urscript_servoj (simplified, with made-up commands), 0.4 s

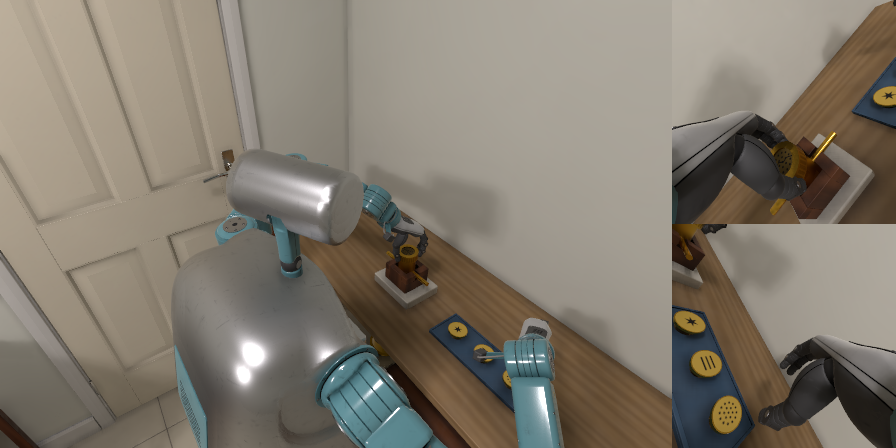R joints 35 61 -17 132 46 -68 23, 518 -273 937, 33 -2 -95, 87 39 29, 65, tips 15 7 125, 21 87 126, 4 87 125. L joints 106 42 -89 121 -120 77 -110, 516 113 950, 0 0 -100, -98 22 0, 50, tips 15 -15 124, 22 -79 125, 4 -81 125. Torso joints 219. Base. Camera -109 -479 1676, 44 68 -59, 83 -56 -3
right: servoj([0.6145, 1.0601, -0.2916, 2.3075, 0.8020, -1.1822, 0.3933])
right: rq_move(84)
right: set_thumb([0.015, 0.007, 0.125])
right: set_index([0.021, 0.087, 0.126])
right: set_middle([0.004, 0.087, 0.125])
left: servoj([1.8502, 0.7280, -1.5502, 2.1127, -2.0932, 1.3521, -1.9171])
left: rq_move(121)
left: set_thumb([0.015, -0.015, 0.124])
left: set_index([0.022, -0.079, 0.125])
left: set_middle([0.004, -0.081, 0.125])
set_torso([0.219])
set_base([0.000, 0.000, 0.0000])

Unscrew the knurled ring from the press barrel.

right: servoj([0.6101, 1.0617, -0.2898, 2.3090, 0.8011, -1.1796, 0.3942])
right: rq_move(83)
right: set_index([0.021, 0.087, 0.125])
left: servoj([1.9501, 0.4446, -1.6628, 1.9654, -2.0013, 1.8066, -1.1071])
left: rq_move(161)
left: set_thumb([0.018, -0.046, 0.117])
left: set_index([0.021, -0.057, 0.121])
left: set_middle([0.004, -0.066, 0.122])
set_base([0.000, 0.000, 0.0001])
